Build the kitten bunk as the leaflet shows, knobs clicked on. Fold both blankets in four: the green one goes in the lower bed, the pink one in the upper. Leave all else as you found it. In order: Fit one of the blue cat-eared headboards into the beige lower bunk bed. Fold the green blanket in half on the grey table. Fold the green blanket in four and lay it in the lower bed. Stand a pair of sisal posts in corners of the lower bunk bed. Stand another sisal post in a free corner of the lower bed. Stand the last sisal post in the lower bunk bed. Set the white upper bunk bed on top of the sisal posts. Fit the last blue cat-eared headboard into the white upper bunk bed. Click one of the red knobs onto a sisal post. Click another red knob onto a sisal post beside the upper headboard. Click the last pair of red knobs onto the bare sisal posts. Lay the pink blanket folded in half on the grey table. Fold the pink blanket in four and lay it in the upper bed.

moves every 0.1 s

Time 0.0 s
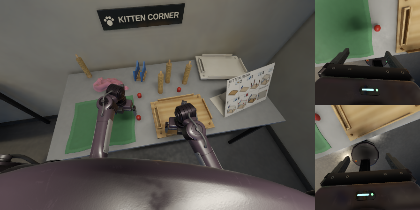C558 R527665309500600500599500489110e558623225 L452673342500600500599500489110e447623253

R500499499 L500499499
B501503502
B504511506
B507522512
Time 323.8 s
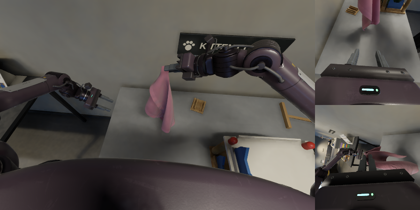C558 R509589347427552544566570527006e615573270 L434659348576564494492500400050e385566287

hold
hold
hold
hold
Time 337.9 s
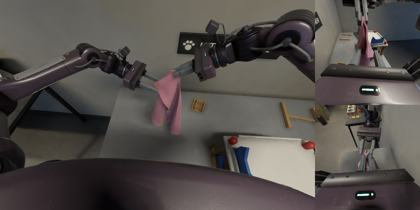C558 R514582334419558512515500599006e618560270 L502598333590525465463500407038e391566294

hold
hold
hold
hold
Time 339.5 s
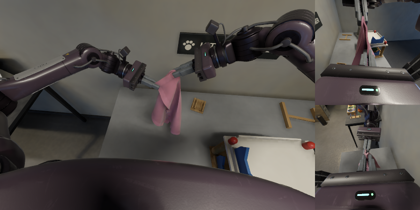C558 R514582334419558512515500599006e618560270 L502598333590525465463500407003e391566294

hold
hold
hold
hold
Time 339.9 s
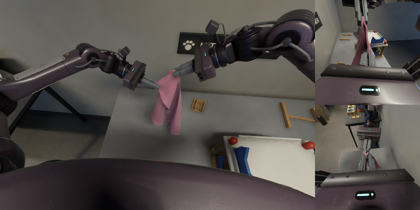C558 R514582334419558512515500599006e618560270 L502598333590525465463500407003e391566294

hold
hold
hold
hold
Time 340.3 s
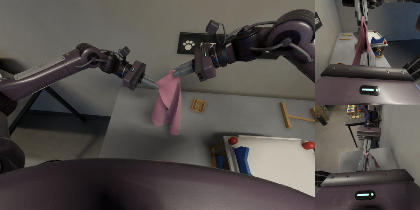C558 R514582334419558512515500599006e618560270 L502598333590525465463500407003e391566294

hold
hold
R499500498 L497493499500499500500
R498500498 L495486500500498500500
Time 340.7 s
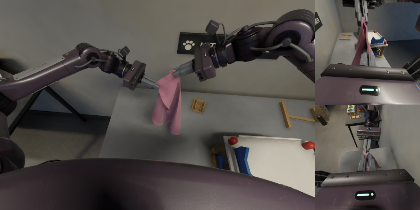C558 R514582333419558512515500599006e618560270 L502597333590525465464500407003e390566293

R497500498 L494482500501497501500
R497500499 L493480499501496501500
R497500499 L493479499500496501500
R498501499 L493480500500497501500
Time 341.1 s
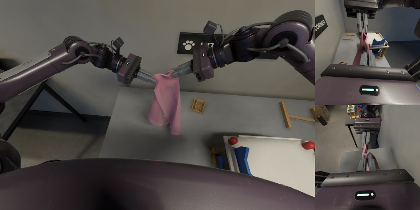C558 R513582334419558512515500599006e618561271 L499589333592526470469500405003e386564290

R498501499500500501500 L495482500500497500500
L496486500500498500500
L498493499500499500500
hold
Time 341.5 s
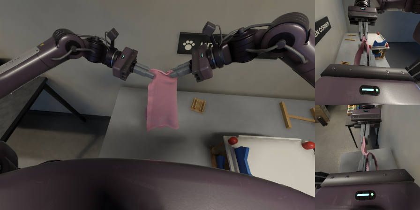C558 R512582334419557512515500599006e618561271 L497583334592527473472500404003e385562288

L500499499
hold
hold
R500500498500500499540 L500499498
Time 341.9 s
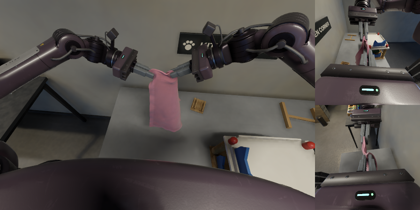C558 R512582334419557512515500599006e618561271 L497583334592527473472500404003e385562288

hold
hold
hold
hold
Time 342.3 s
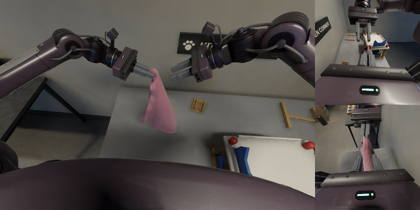C558 R512583334419558512515500599037e618561271 L497583334592527473472500404003e385562288

hold
hold
hold
hold
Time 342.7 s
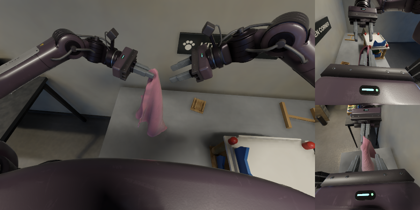C558 R512583334419558512515500599046e618561271 L497583334592527473472500404003e385562288

hold
hold
hold
R503501498 L499498499500499500500
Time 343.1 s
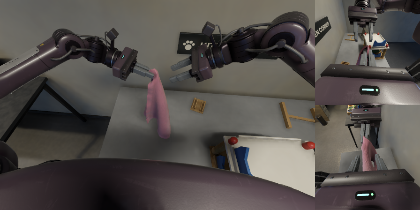C558 R512583334419558512515500599046e618561271 L497583334592527473472500404003e385562288

R507503498 L498498499
R512505497 L496497499
R516508497 L494496499500499501500
R520512497 L493495500
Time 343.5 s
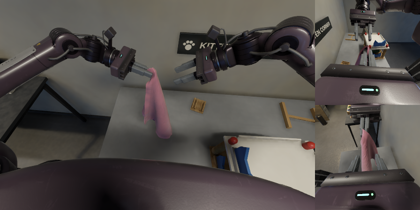C558 R517585333419557512515500599046e620561267 L495582334593527474473500404003e384561287

R522515497500500501500 L492495500501498501500
R519518498 L490494500
R514522499 L490494500500498501500e496493496
R507526499500499501500 L490494500
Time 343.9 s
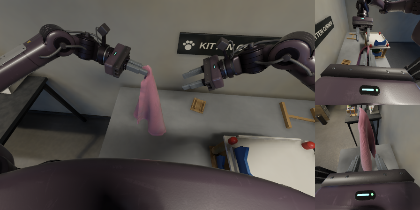C558 R525594333418557512515500599046e623563261 L491580335593529477476500403003e381559284

R501529499500499502500 L489493500500499500500
R498531500 L489494501500498501500
R496531500501500501500 L490494500
R496531499501500502500 L490494499500498501500
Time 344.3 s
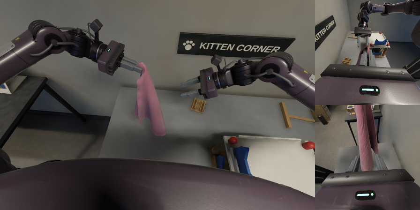C558 R525607333417555511513500599046e622567260 L487578336593530479478500403003e379557281

R497531499e496509503 L490493500
R497531500500499502500e495508504 L490493500501498500500
R497531500 L490494501501498501500
R497532500500500502500 L490494500
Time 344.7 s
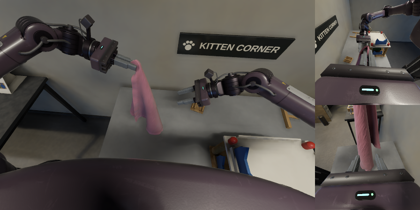C558 R523622334415552510512500599046e620572261 L482576337593532481480500402003e377556279

R497531500501500502500 L490494500500499501500
R497531499 L490494500500498501500
R497531499500500501500 L490494500500498501500
R497530499500500502500 L490494500500498500500
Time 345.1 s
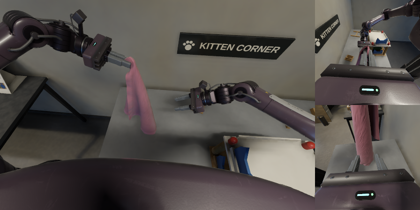C558 R522636334414550510512500599046e617578262 L477573337593533483482500402003e376554276

R497530500 L491494500500498500500
R497528500501499501500 L492494500500498501500
R497525500501499502500 L492494500
R498520500 L493496499501499501500
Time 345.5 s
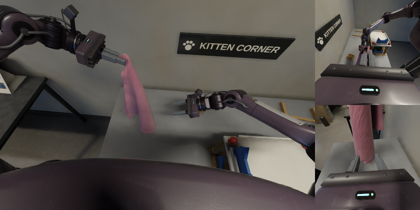C558 R520649335412547510511499599046e613583265 L473571338593534486485500401003e375553274

R499517499 L495497499
R500511499 L497497499
R500506499500500501500 L499497499
R500502499
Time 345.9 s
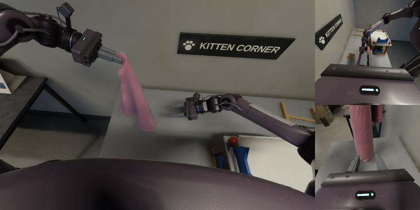C558 R520655335412547510511500599046e611586266 L471570338593535486485500401003e375552273

L501499498500499500500
hold
hold
hold
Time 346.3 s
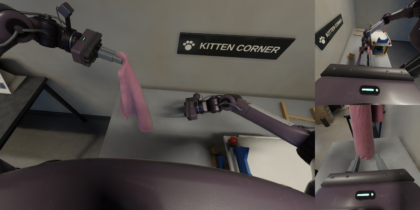C558 R520655335412546510511500599046e610586266 L471570338593535487486500401003e375552273

hold
hold
L502499499
hold
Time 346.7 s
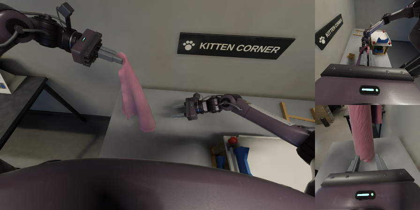C558 R520655335412546510511500599046e610586266 L472570338593535487486500401003e375552273

L501499498
hold
hold
hold
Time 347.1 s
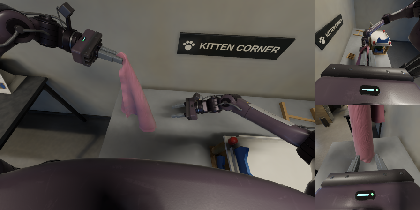C558 R520655335412546510511500599046e610586266 L472570338593535487486500401003e375552273

hold
hold
hold
hold
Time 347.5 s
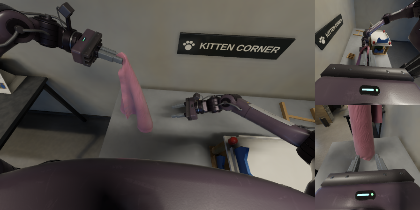C558 R520655335412546510511500599046e610586266 L472570338593535487486500401003e375552273

hold
hold
hold
hold
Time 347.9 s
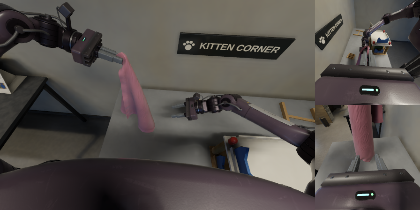C558 R520655335412546510511500599046e610586266 L472570338593535487486500401003e375552273

hold
hold
hold
hold
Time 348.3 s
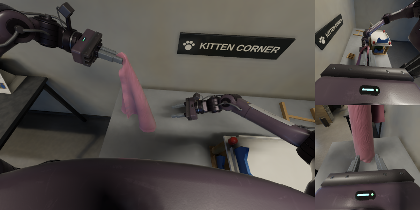C558 R520655335412546510511500599046e610586266 L472570338593535487486500401003e375552273

hold
hold
hold
hold
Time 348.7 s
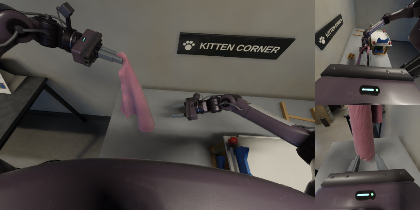C558 R520655335412546510511500599046e610586266 L472570338593535487486500401003e375552273

hold
hold
hold
hold
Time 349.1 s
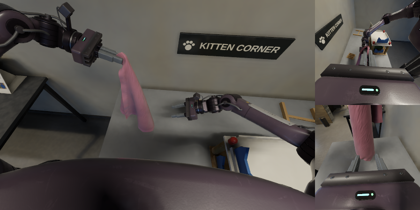C558 R520655335412546510511500599046e610586266 L472570338593535487486500401003e375552273

hold
hold
hold
hold
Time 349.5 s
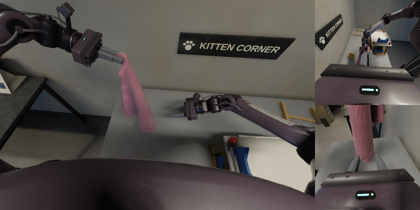C558 R520655335412546510511500599046e610586266 L472570338593535487486500401003e375552273

hold
hold
hold
hold
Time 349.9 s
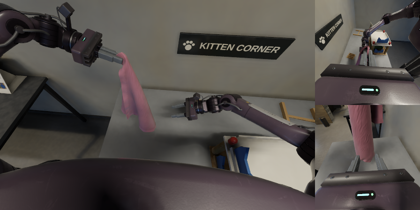C558 R520655335412546510511500599046e610586266 L472570338593535487486500401003e375552273

hold
hold
hold
hold
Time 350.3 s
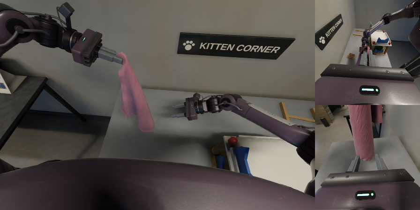C558 R520655335412546510511500599046e610586266 L472570338593535487486500401003e375552273

hold
hold
hold
hold
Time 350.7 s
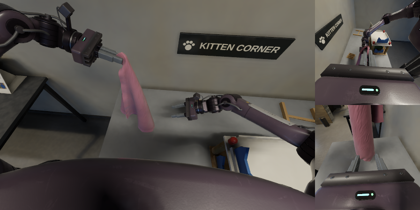C558 R520655335412546510511500599046e610586266 L472570338593535487486500401003e375552273

hold
hold
hold
hold
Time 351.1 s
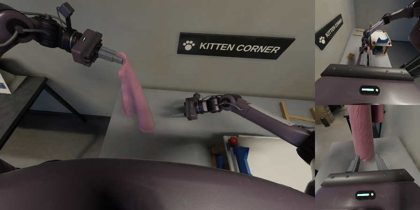C558 R520655335412546510511500599046e610586266 L472570338593535487486500401003e375552273

hold
hold
hold
hold
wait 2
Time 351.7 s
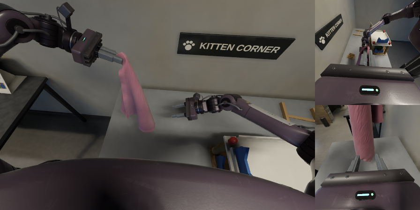C558 R520655335412546510511500599046e610586266 L472570338593535487486500401003e375552273

hold
hold
hold
hold
R500499498 L501499497500501500500
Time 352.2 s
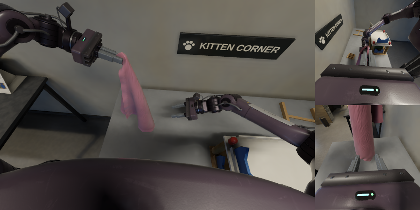C558 R520655335412546510511500599046e610586266 L472570338593535487486500401003e375552273

R500499498500499499500 L501499496
R500497498500497499500 L502499494500503500500
R499496498500496500500 L502499491500504500500
R498495497500495499500 L503499489500505500500
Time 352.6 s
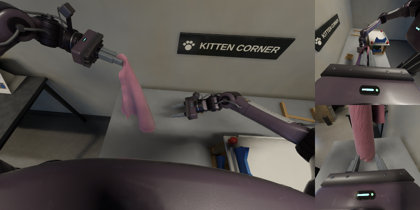C558 R519654334412547505506500600046e610585267 L472570336592535482481500402003e375552274

R498494496501494499500 L503499488500506500500
R498493496501493499500 L504499486500508500500
R497494496500493499500 L504499485501508500500
R497493497500493499500 L504500485501508500500
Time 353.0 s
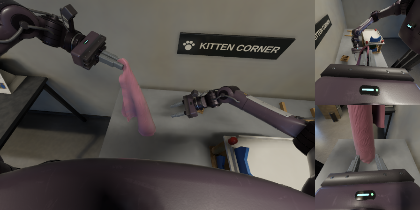C558 R518651333413549497496499600046e608583271 L473570330589535472470501405003e376552276

R498493496500493499500 L504500485500508501500
R498493496501492498500 L504499485500509501500
R498493496501492498500 L504499485500509500500
R498493496500493499500 L503499485500508500500
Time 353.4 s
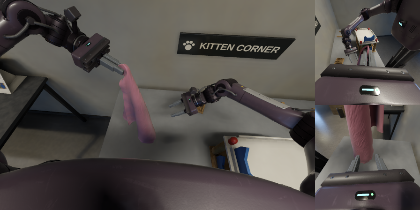C558 R517649332415551487484499599046e606580276 L475570324585535461458500409003e378551280

R497493496500493499500 L503499484500508500500
R498493496500493499500 L504499484500509500500
R498493496500493499500 L504499485500509500500
R498493496501492499500 L504499486501508500500e506492511
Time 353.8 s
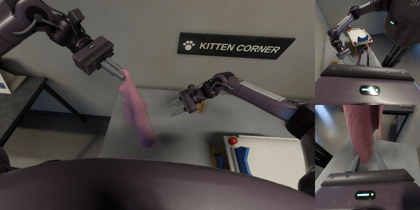C558 R516646331418552478474499596046e603577281 L476570319579536450447500415003e380550284

R498494496501492498500 L503499485501508500500e506491509
R498493496500493498500 L503499484500509501500e507490512
R498493496500493499500e488489514 L503500484500509501500e508491512
R498493496501493499500 L504499485500508500500e508490511
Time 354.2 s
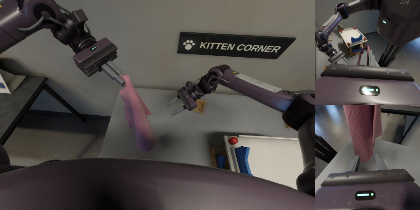C558 R515643330422554469463499593046e600573287 L477570312572536441436501423003e382546287

R498492497501493499500 L504499485500508500500e508490511
R499494496500492499500 L503500485500508500500e508491511
R498493496500492499500 L503499485500508500500e509489510
R498493496500493498500 L503499486500508501500e510489512
